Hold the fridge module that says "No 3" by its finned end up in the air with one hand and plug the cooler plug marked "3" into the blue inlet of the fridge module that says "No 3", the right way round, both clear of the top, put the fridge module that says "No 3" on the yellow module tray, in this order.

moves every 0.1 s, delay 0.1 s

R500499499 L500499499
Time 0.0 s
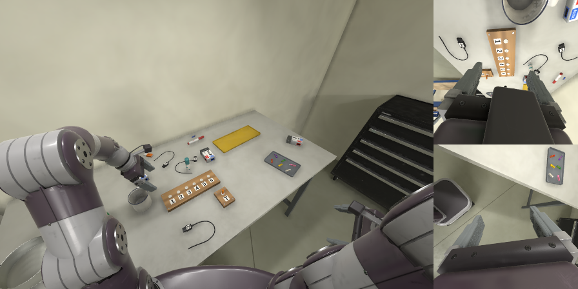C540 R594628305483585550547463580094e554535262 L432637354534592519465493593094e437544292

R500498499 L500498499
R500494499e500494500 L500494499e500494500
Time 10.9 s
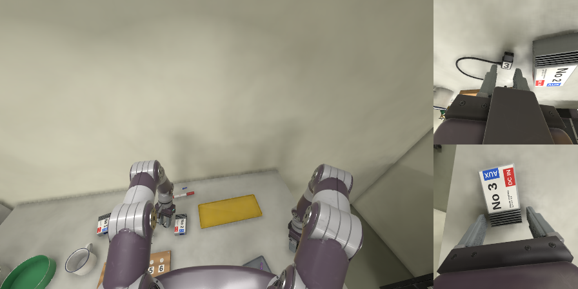C540 R602722321516597480424499435081e586597322 L429722343487592464594500467036e442605335

R500503499 L499503499
L499501499
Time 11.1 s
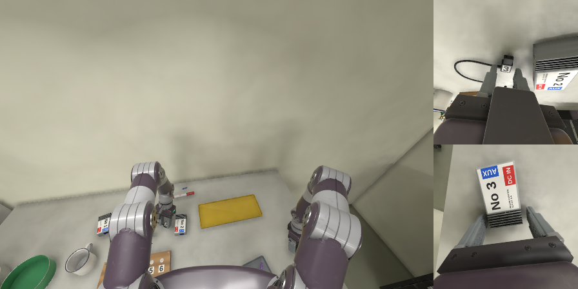C540 R602723321516597480424500435081e586599323 L430724343487593465594500467036e442607336

hold
hold
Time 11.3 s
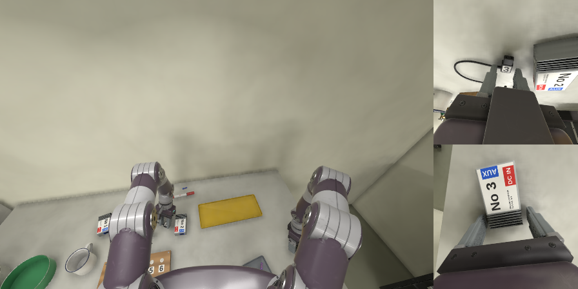C540 R602724321516597480424500435081e586600323 L430724343487593465594500467036e442607336

R499499499500500500494 L500500499500500500495
hold
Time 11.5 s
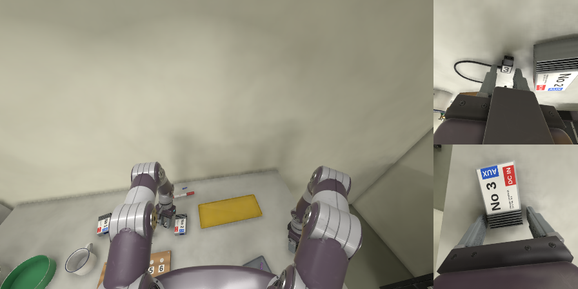C540 R602724321516597480424500435080e586600323 L430724343487593465594500467036e442607336

hold
hold
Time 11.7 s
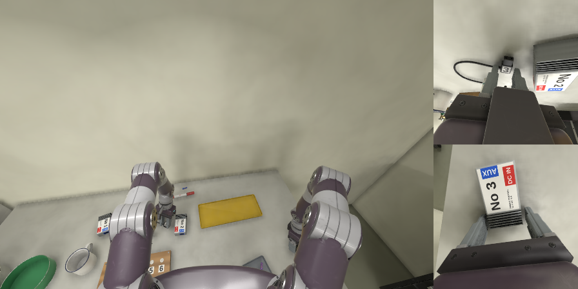C540 R602724321516597480424500435075e586600323 L430724343487593464594500467031e442607336

R500499499500500500460 L499499499500500500469
R500499499500500500460
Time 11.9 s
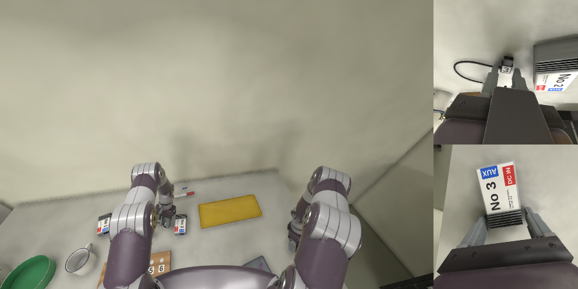C540 R602723322516597480424500435060e586600323 L430724343487593464594501467021e442607336

R499500499500500499490 L500499499
R499499499500500499490 L500499499
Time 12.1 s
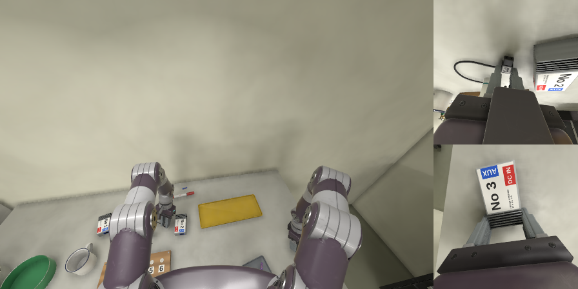C540 R602724321517597480424500435060e586600323 L430724343487593464594501467021e442607336

R499500499500500500490
hold
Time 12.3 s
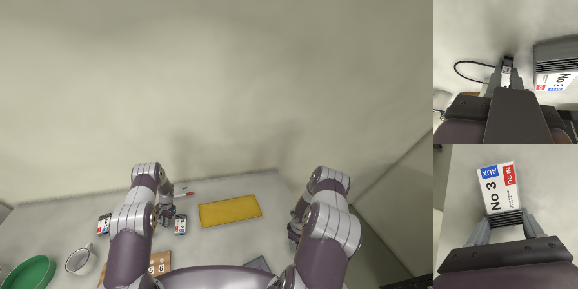C540 R602724322517597480424500435060e586600323 L430724343487593464594500467021e442607336

hold
R500499499
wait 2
R499488499 L489488499500497500500
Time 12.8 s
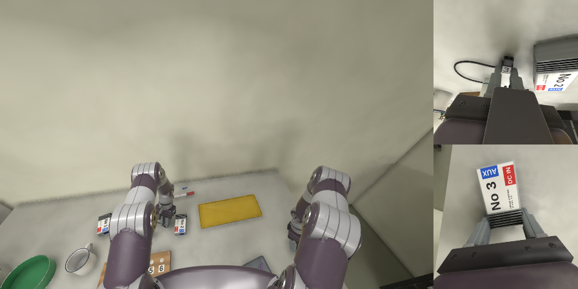C540 R602724321516597480424500435060e586600323 L430724343487593464594500467021e442607336

R497476499501499500500 L478476500500493500500
R491465501504495503500 L471463503502491499500
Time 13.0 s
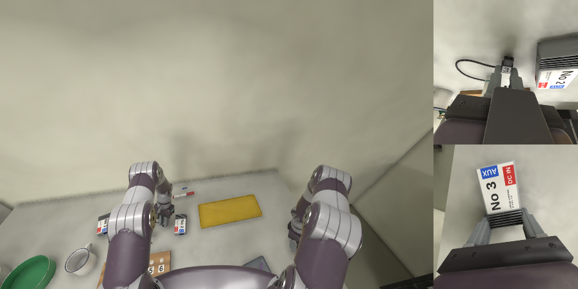C540 R601719321517597481424500435060e584595322 L425719343489593464596501472021e438603334

R485461502508491506500 L469455506504491499500
R481462504511489509500 L474451511513493499500
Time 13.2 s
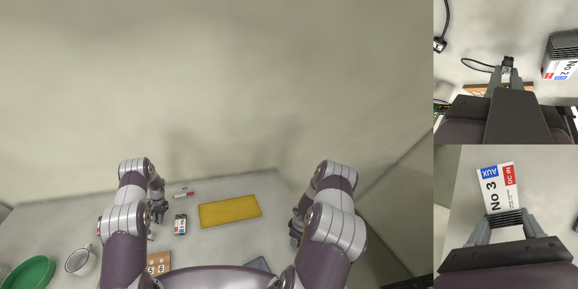C540 R599713322515598485427501432060e584591320 L421713344491593466597500476021e435599333

R478466504512487511500 L481453516523496499500
R475469504512486511500 L490454519529499500500
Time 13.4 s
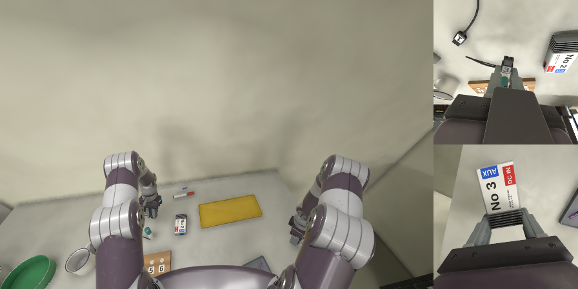C540 R594704324507600497435502424060e584578315 L415700348494598482598503482021e431583327

R473471505512486510500 L496456520529502502500
R473475505512487509500 L500461520526504504500
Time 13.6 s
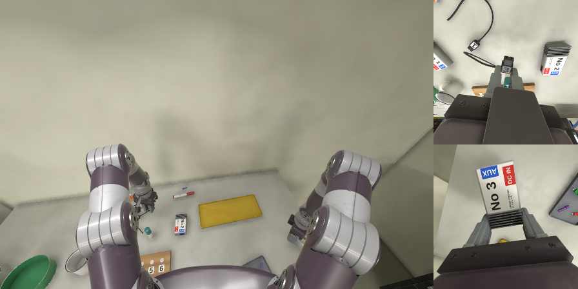C540 R590699325502600504441504419060e583574314 L414693352493600499598507482021e430577323

R474479504511488509500 L502466520523504505500
R476482504509489508500 L505471518520504504500
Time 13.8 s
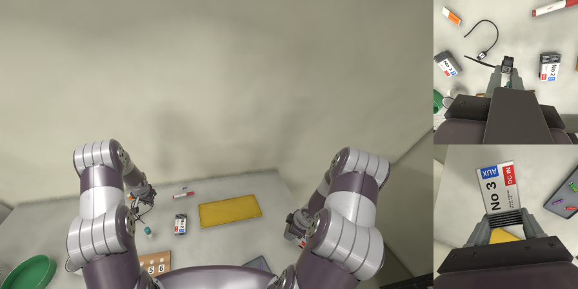C540 R583693327493599514450509414060e581567309 L414684357489597521597516481021e432566315

R480485503507491506500 L507477514516505504500
R483488502506492505500 L508483511513505504500
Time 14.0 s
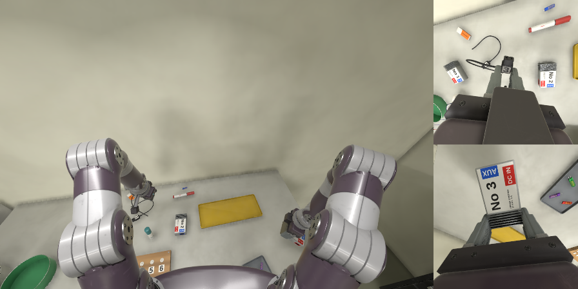C540 R579690327488598518456511411060e580565308 L416678361487593533596521479021e435564309

R485489502506493505500 L509485508512504504500
R485489502506493505500 L509485508512504504500
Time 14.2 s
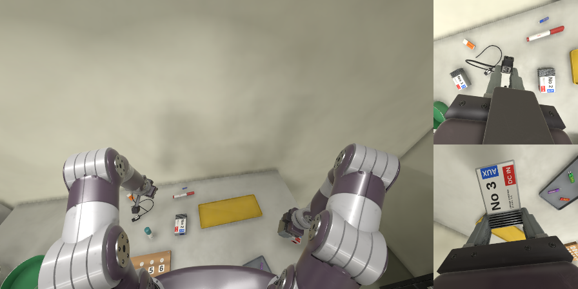C540 R576688328485597521459513410060e580564307 L417676363486591540595524479021e437565306

R487490502505494504500 L508488507510504503500
R489492502504495503500 L507492505507503503500
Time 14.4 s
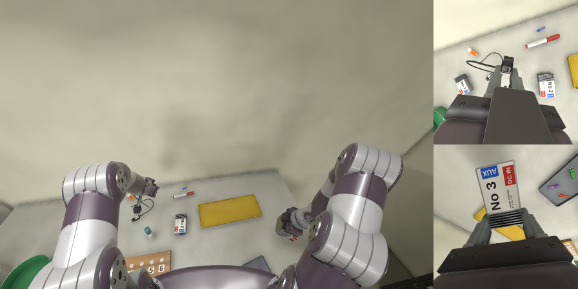C540 R573685329480595524464516408060e579562307 L419672366484585550593530478021e441569296

R489493502504495502500 L506494505506503503500
R489493501504496502500 L506494505507504502500
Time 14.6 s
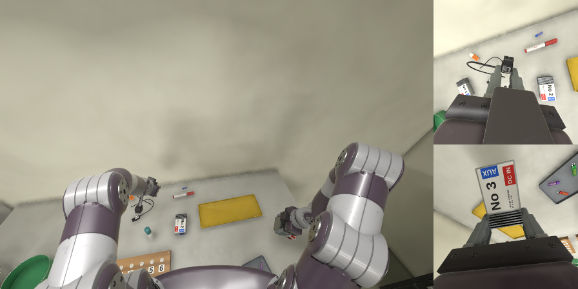C540 R570684329477594526467518407060e578562306 L420671367483583554592533478021e443572291

R490493500503496503500 L506493504507504502500
R490494500503496503500 L509493505507504502500
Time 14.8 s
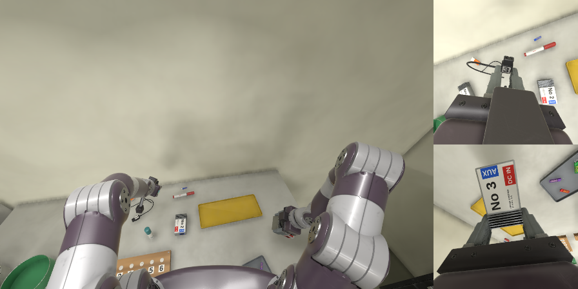C540 R569683330475593527469519407060e578561306 L421670368484580557591535477021e444573290

R490493501504496503500 L509493506507504502500e505507490
R483489502506492505500e499498498 L512491508510509505500e502497501
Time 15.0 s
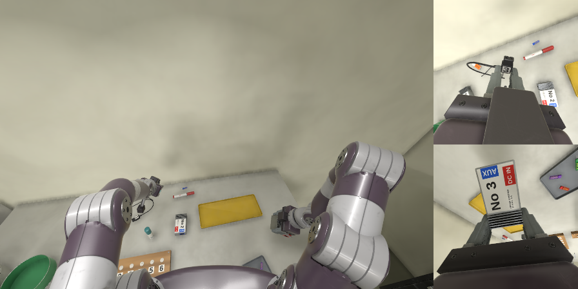C540 R566682330472591529472521407060e577561305 L424668370484576563589538476021e446576286

R473484504509487507500e497496499 L519489512514516509500
R467482505512485508500 L528490514517520510500
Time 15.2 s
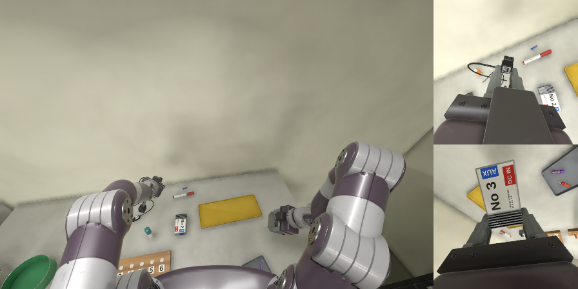C540 R561680331465588532479526406060e576561305 L427667373487569571583547470021e446575287

R465482505512485510500 L536492513518523508500
R466483504512485510500 L543493512518525506500
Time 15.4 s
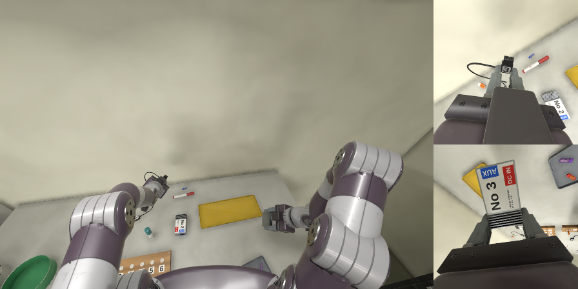C540 R553676332455582535488533406060e575560305 L435665376494559581575556464021e447577287

R467484503512484510500 L548494512517525504500
R468484503512484511500 L551496511516526503500
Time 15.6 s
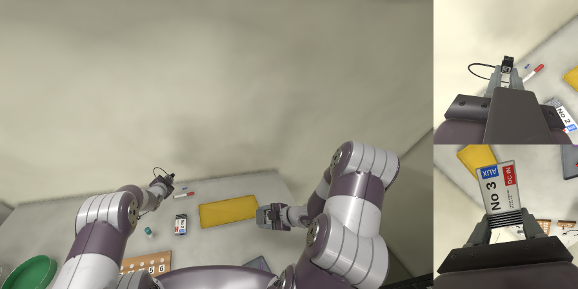C540 R546673334446576536496540409060e574561306 L445664379507548587566564459021e448580289

R468485503512484511500 L554498509516527501500
R469486503511485511500 L556499507515528499500
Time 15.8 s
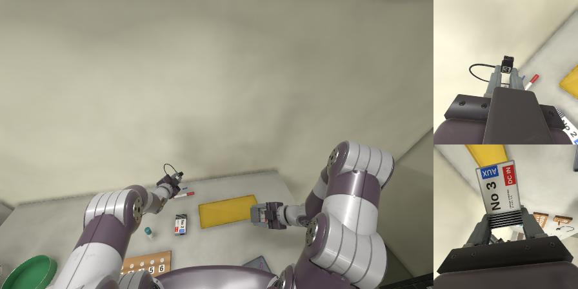C540 R540670334436569535503548412060e574562308 L456664381523539589556569455021e448583293

R471487503511485512500e499506506 L556500505514528498500e499512541
R473488502511485512500 L556500502513528497500
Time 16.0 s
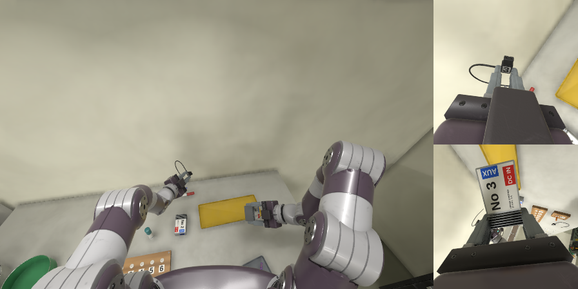C540 R533668335427560532509555417060e573564310 L468663383541530586548574452021e448586300

R474489502511485512500 L555502501512529496500
R477489502511486513500 L553501499510529495500
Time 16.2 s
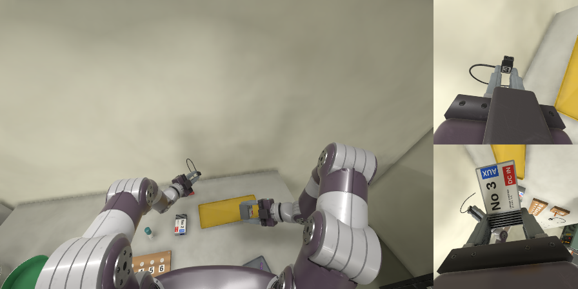C540 R528665336419552527513562422060e572567312 L479664383558521579540577450021e448590306

R479490501511486514500 L550502496509529494500
R481491500511487514500 L547502493507530494500
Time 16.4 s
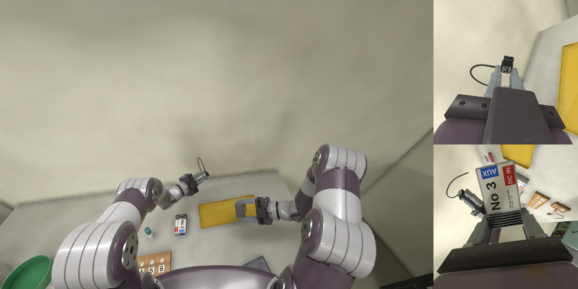C540 R523663336412541522514569429060e572572316 L490664383574513566532579448021e449596311

R484492500511488515500 L543503491506530494500
R487494501509490513500 L537503490505530493500
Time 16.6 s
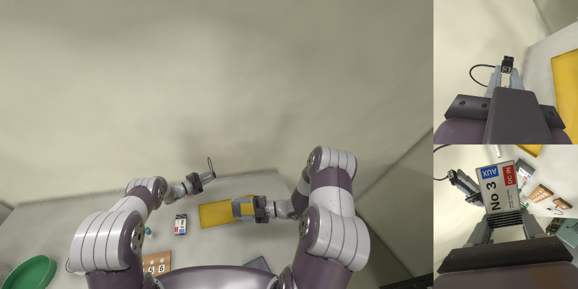C540 R519662336406530516513576436060e571576319 L499664382587507549524581446021e450603316

R491497501506492510500 L532503488503529492500
R494498500504495506500 L524503486501525494500
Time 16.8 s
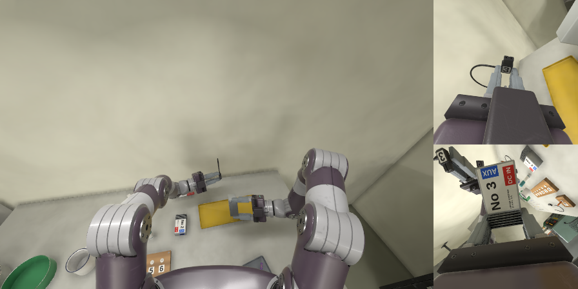C540 R517661337403522511511579440060e571581322 L506665380595500530517581444021e452610321

L517503485500518496500
L510502488500510497500
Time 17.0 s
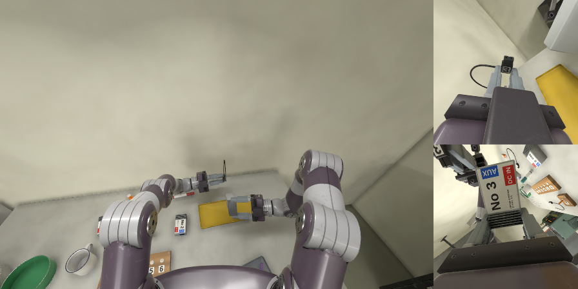C540 R517661336403520510511580441060e571582322 L510666377599497516512581442021e453615323

L504500494500504499500
hold
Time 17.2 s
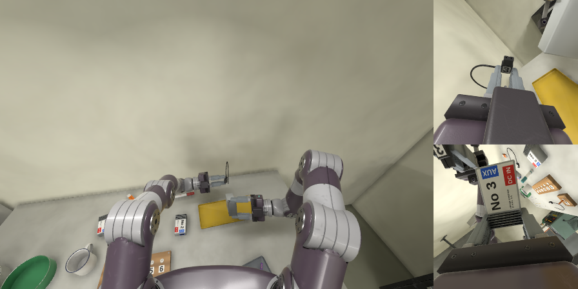C540 R517661336403520510511580441060e571582322 L511666376599496513511580442021e453616324

hold
hold
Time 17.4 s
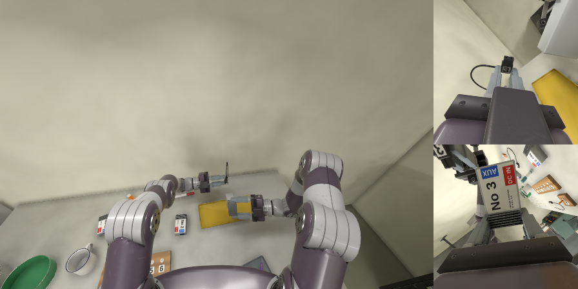C540 R517661337403520510511580441060e571582323 L511666376599496513510580442021e453616324

hold
hold
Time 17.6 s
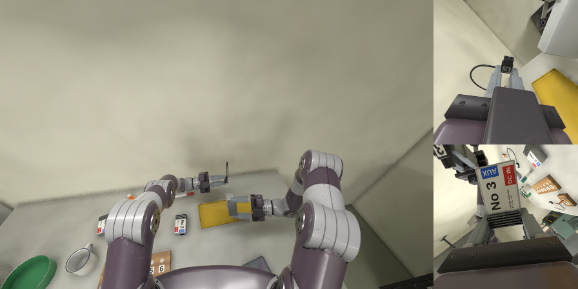C540 R517661337403520510511580441060e571582322 L511666376599496513510580441021e453616324

hold
hold
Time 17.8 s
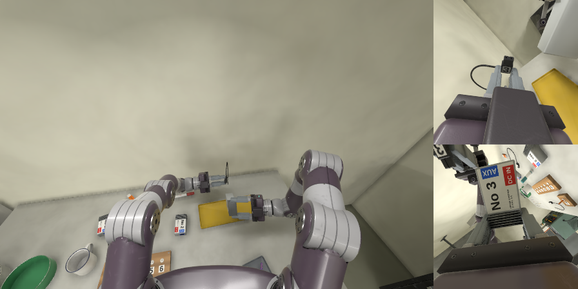C540 R517661337403520510511580441060e571582322 L511666376599496513510580442021e453616324

hold
L500502498500497502500
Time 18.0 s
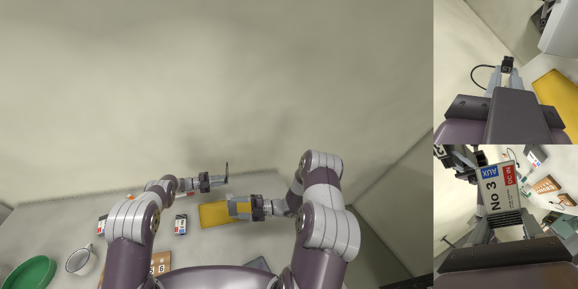C540 R517661337403520510511580441060e571582322 L511666376599496513510580442021e453616324

L500505496500494504500
L501511491499492506500
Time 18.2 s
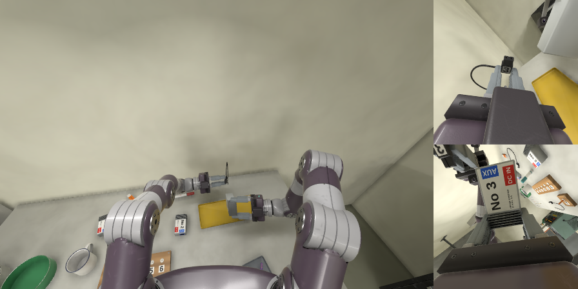C540 R517661337403520510511580441060e571582322 L511667376599499517511581442021e454614322

L502516487499492507500
L503519484499492507500
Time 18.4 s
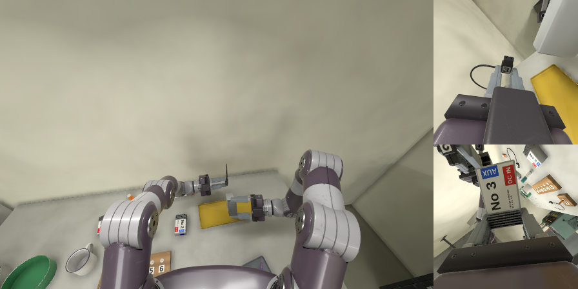C540 R517661337403520510511580441060e571582322 L512671373597504523510581442021e455612321

L503518483499492507500
L503516481498492506500
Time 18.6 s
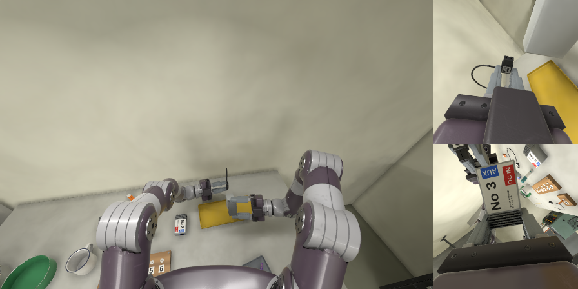C540 R517661337403520510511580441060e571582323 L513675370595509529510581442021e456610318

L503514480499493506500
L502508482499496504500
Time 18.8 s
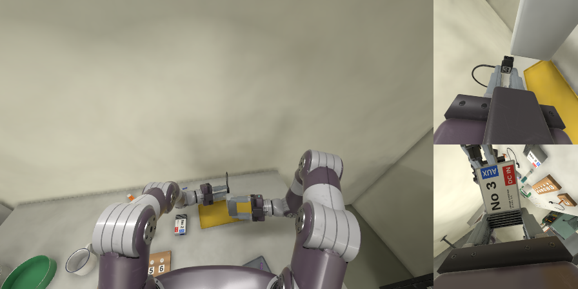C540 R517661337403520510511580441060e571582323 L513678366593513534510581442021e457609316

L501502486
L500499492500500500500
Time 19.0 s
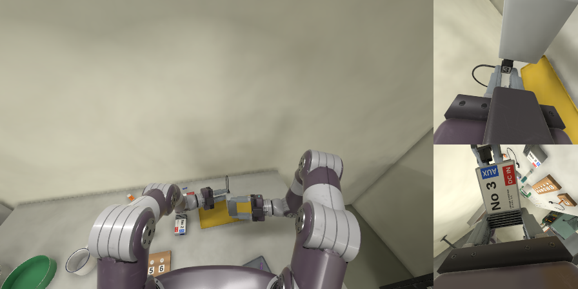C540 R517661337403520510511580441060e571582323 L514679363592515535509580441021e458607315

hold
hold
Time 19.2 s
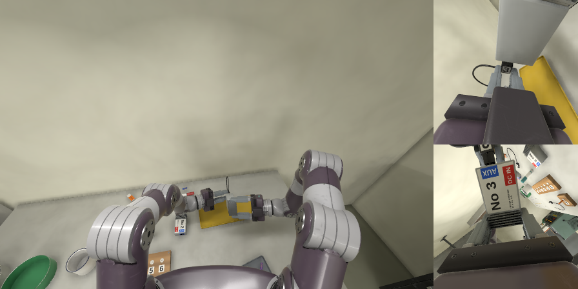C540 R517661337403520510511580441060e571582323 L514679363592515535509581441021e458607314

hold
hold
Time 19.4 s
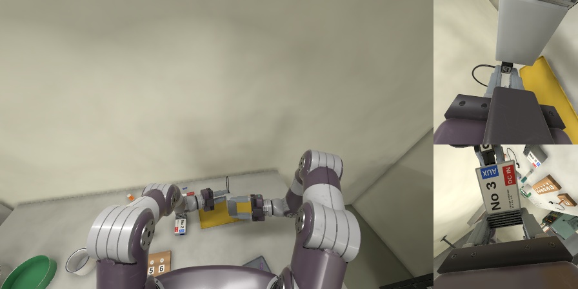C540 R517661337403520510511580441060e571582323 L514679363592515535509581441021e458607314

hold
hold
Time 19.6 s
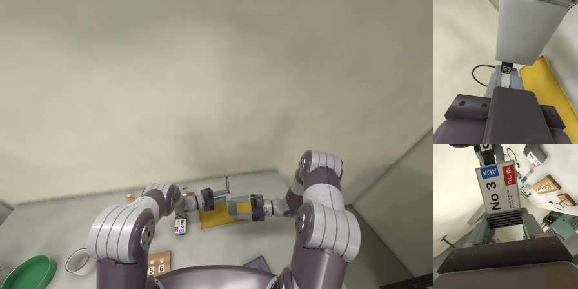C540 R517661337403520510511580441060e571582323 L514679363592515535509581441021e458607314

hold
hold
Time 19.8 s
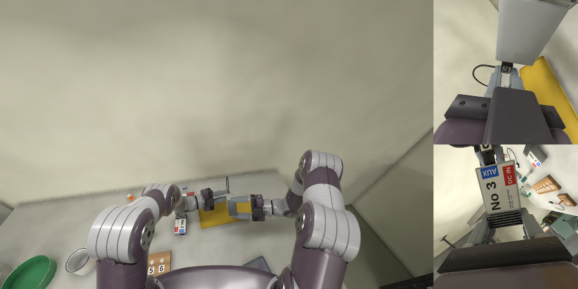C540 R517661337403520510511580441060e571582323 L514679363592515535509581441021e458607314

L498498498500498501500
L498498497499497501500
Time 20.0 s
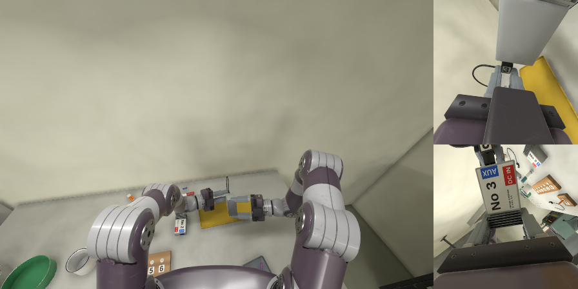C540 R517661337403520510511580441060e571582322 L514679363592515536510581442021e458607314

L498497496499497501500
L499496495
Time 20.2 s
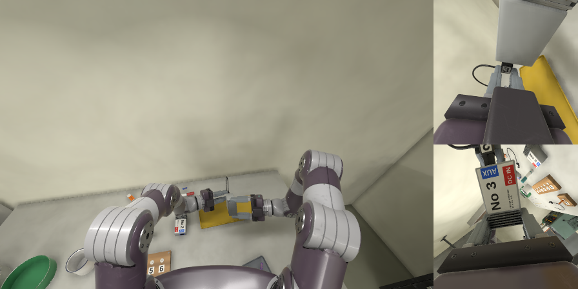C540 R517661337403520510511580441060e571582323 L513678362591516538510580441021e458605313

L500495494
L500495494
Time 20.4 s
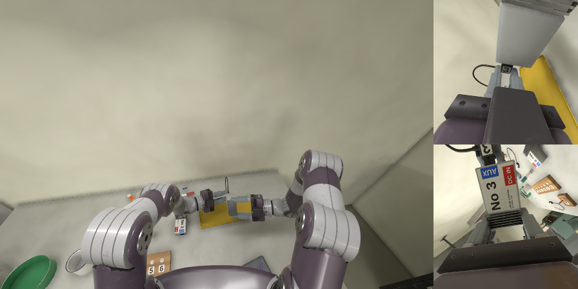C540 R517661337403520510511580441060e571582323 L513677361591517539510580441021e458604312

L500495494
L500495493
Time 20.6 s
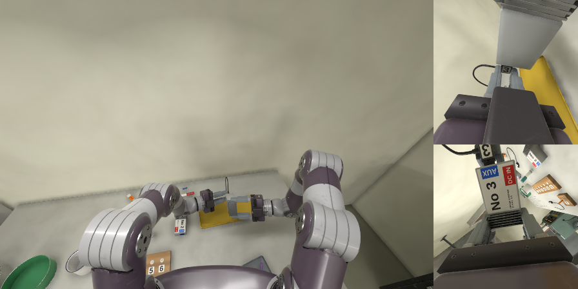C540 R517661337403520510511580441060e571582323 L513677361590517539510580441021e458604312

L501495493
L501495493
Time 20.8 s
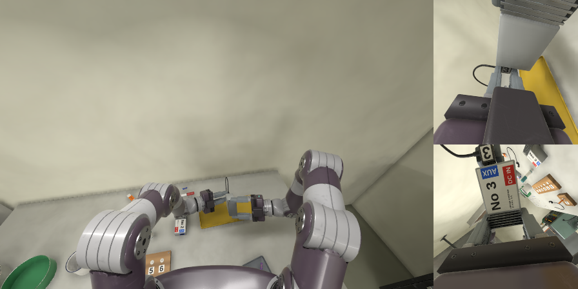C540 R517661336402520510511580441060e571582323 L513676360590517539510580441021e458603311

L501494492
L501494491
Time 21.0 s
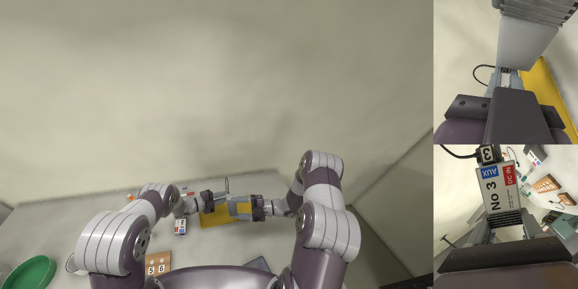C540 R517661336402520509511580442060e571582322 L513676359590518540510580441021e458601311

L501493490
L501493490501503498500
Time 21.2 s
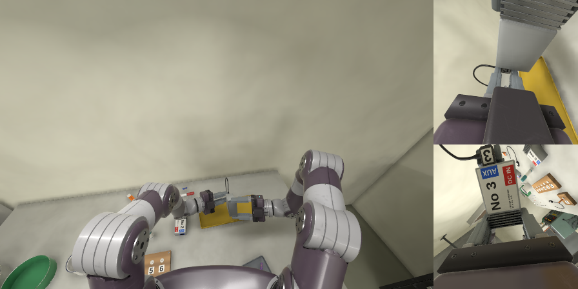C540 R517661336402520509511580442060e571582322 L513675358590518540510580441021e458601310

L501494490
R499499499500500500500 L500499499500500500500
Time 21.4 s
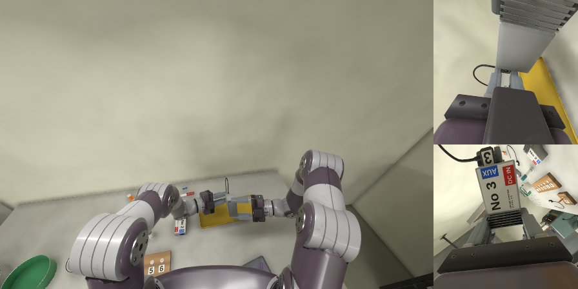C540 R517661335402519509511581442060e571582322 L513675358590518540510580441021e458600310

L501500500500502499500
L500500499
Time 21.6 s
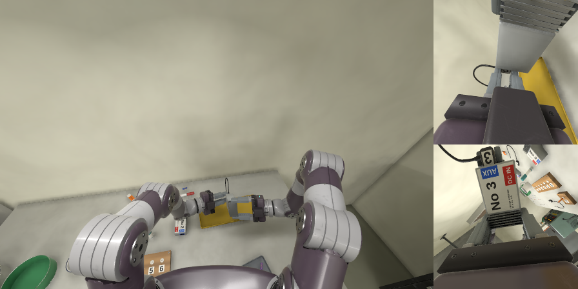C540 R517661336402519509511580442060e571582322 L513675358590518540510580441021e459600310

R499499499
hold
